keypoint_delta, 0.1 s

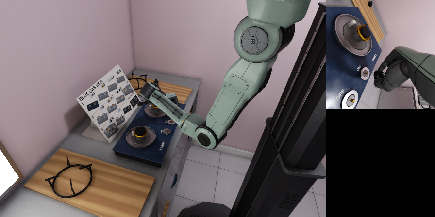R 67 737 918, 45 88 -13, 31 -2 95, 16, tips 19 31 149, 21 78 150, 8 54 76, -13 51 68. Base. Camera 865, 1 61 80, 100 -1 0

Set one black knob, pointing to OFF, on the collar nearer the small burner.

R500500500504500515495500485t501508499i500493499m500500501r500500500 B500500500
